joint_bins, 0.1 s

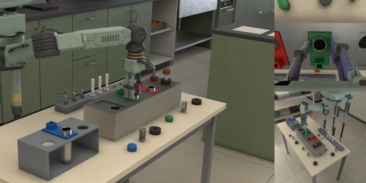R joints 24 110 -88 88 -70 91 65, 734 208 141, 1 1 -100, 0 -100 -1, 50. Torso joints 596. Base. Camera 1713 -1282 753, -51 80 -32, 83 56 5

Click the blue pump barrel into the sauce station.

137 129 131 132 130 130 123 115 128 128 128 128
